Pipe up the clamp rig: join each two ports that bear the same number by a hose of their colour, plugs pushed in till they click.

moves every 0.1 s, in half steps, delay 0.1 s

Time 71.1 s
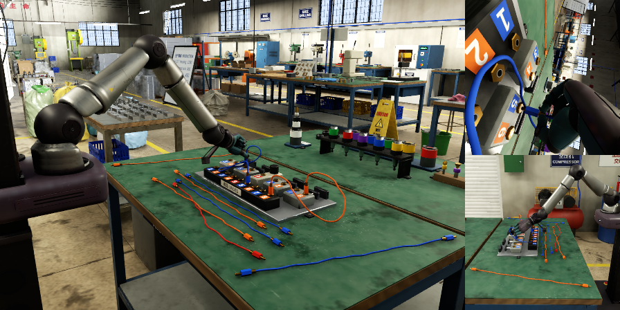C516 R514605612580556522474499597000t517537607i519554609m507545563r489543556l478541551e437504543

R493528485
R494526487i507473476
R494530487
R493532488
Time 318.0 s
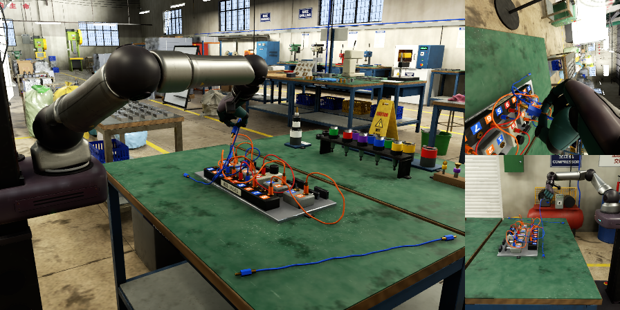C516 R505558537537579550419500559000t517538606i519554607m506545563r490543556l478542551e452513431

R572510578528538474500
R572512578527536473500
R572514578527536470500
R572520578526536468500
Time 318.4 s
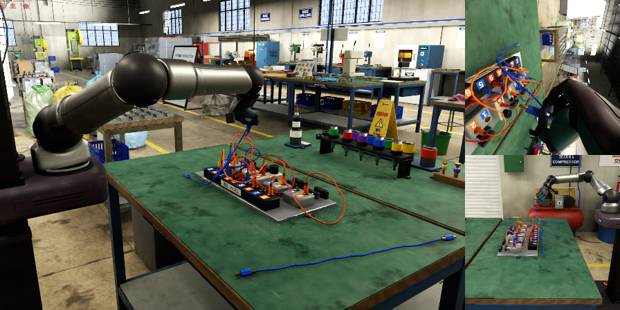C516 R515559547554567551431500572000t517538606i519554607m506545563r490543556l478542551e455515433

R570528582523536468500
R567550585522534467500
R561574587520532468500
R552602582516526472500
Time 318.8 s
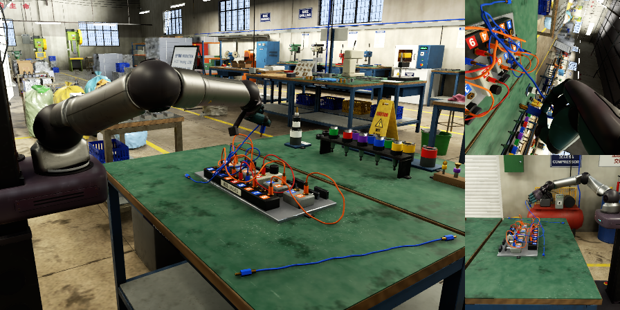C516 R529564561575548546448500585000t517538606i519554607m506545563r490543556l478542551e463521441

R543622571512520477500
R534634555507512484500
R529638538504508489500
R522622523502504493500
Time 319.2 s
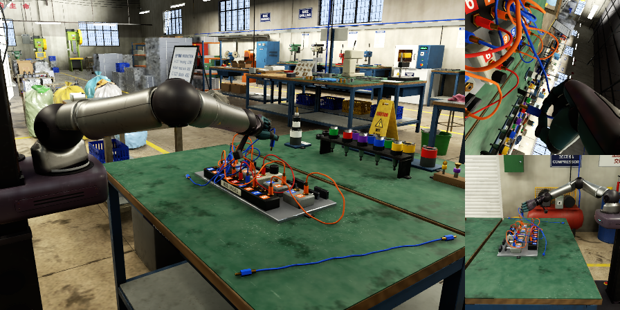C516 R537581571584536540457499590000t517538606i519554607m506545563r490543556l478542551e471536450

R514598514t504522485i505479485m500500499
R509570508t504519488i504482488r500501499l500500499
R505546503t503515492i503486491m500501498r500501498l500501498
R504534502t502512494i502488493l500500499
